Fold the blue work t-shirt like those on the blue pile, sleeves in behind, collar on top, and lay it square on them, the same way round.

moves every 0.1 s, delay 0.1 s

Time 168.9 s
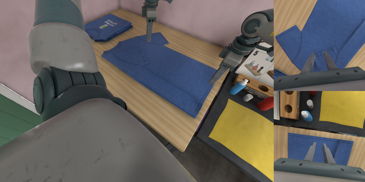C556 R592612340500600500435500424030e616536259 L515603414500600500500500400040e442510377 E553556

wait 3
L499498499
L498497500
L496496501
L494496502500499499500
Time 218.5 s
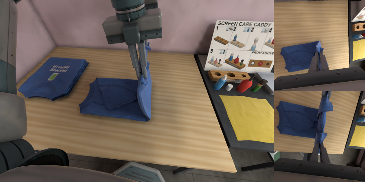C550 R504566320517599498598483491007e576495307 L508567370517598497598483491008e417507342 E515550

R532499494500506499500e530499491 L542499493500505499500 B499509521
R534499493500506499500 L545499492500505499500 B498510522
R536499493500506499500 L546499491500506499500 B498511523
R536499492500506500500 L547498490500506500500e547500504 B498511523
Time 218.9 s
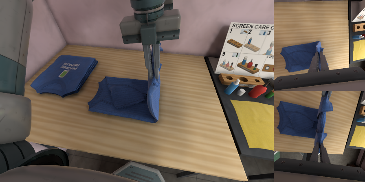C550 R514566319517599497597483485007e585494304 L520567369517598497597483485008e428506344 E515550

R537499491500506500500 L548499489500507500500e549500502 B498511524
R538499490500507500500 L550499488500506500500e550500501 B498511524
R538499489500507500500 L549499487501507499500e549502500 B498511524
R538499489500507499500 L548499486501506499500e547502498 B498511524
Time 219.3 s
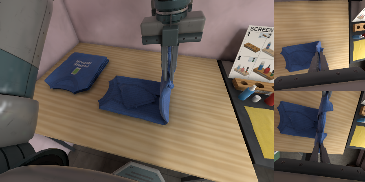C550 R526566317516599496596483478007e597495300 L536566366516599495596483478008e443505345 E515550

R537499489500506499500 L547499486500506499500 B498511524
R535499488500506499500 L546499485500506499500 B499511524
R534499488500506500500e532504481 L544499485500506500500 B499511523
R532499488500506500500e531504480 L542499485500506500500 B498510521
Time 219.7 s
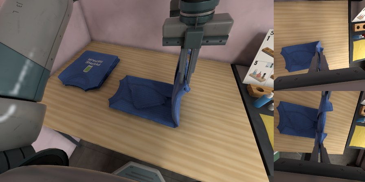C550 R538566314516599495594483471007e608495294 L551566362516598494594483471008e458506344 E515550

R531499488500506500500e529504481 L540499485500506500500 B498509520
R529499487500505499500e526505482 L537499484501505499500 B499509519
R526499488500505499500e524504483 L534499485501505499500 B499508518
R523500490499504499500 L530500487500504499500 B499507516
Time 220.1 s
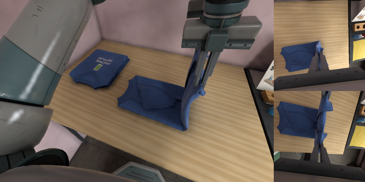C550 R548566310516599494592483465007e617496288 L564566357516599493592483465008e471507342 E515550

R520499490499504500500 L527499488500504500500 B499506514
R518499491500504500500 L524499488 B499506512
R515499492 L520499490500503500500 B499505510
R512499493500502499500 L515498492 B499504508
